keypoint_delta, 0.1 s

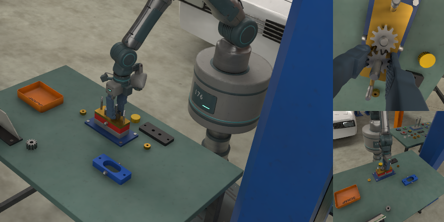R -50 1081 1550, 0 100 0, 64 0 77, 31. Base. Camera 1170, 7 56 83, 99 -12 0

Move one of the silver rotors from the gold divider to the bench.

R499471500520501523480501475
